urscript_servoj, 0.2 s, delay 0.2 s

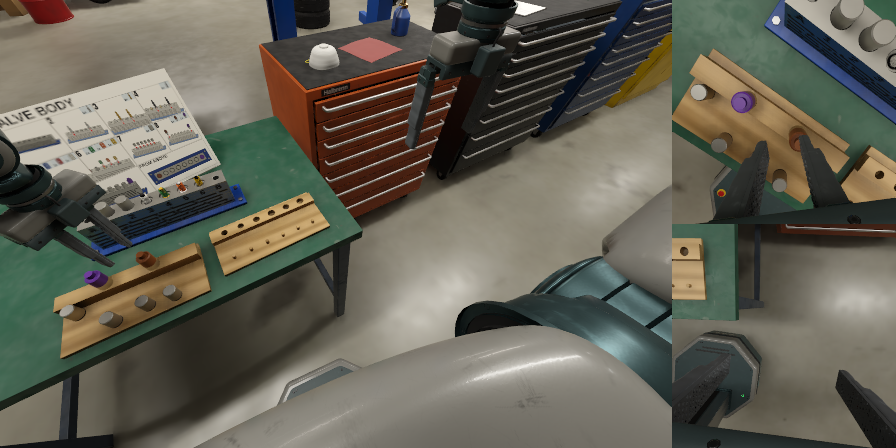R joints -16 127 20 121 -58 73 -142, 454 -396 287, 0 0 -100, 0 -100 0, 128. L joints 95 54 -95 116 -89 88 -69, 543 291 131, 1 0 -100, 77 -64 1, 38. Torso joints 687. Base. Camera 123 -29 583, 55 -23 -80, -39 -92 0
servoj([-0.2843, 2.2179, 0.3524, 2.1046, -1.0207, 1.2711, -2.4834]) # right
rq_move(0) # right
servoj([1.6505, 0.9506, -1.6507, 2.0170, -1.5499, 1.5333, -1.2042]) # left
rq_move(180) # left
set_torso([0.687])
set_base([0.000, 0.000, 0.0000])

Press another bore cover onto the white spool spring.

servoj([-0.2840, 2.2195, 0.3537, 2.1020, -1.0188, 1.2730, -2.4849]) # right
servoj([1.5870, 1.0358, -1.7066, 2.2442, -1.6434, 1.4690, -1.0570]) # left
set_torso([0.686])
set_base([0.000, 0.000, 0.0002])
